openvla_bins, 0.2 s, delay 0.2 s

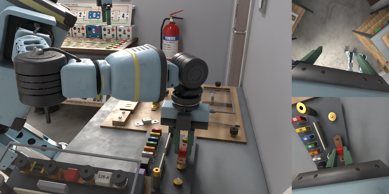R 94 131 711, 0 92 38, 97 9 -20, 20. L -209 -403 1490, 0 92 39, 32 37 -87, 110. Base. Camera 1255, 0 -92 -39

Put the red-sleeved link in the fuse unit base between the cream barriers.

128 131 130 128 128 128 36 128 128 128 128 128 128 255 128 128 128
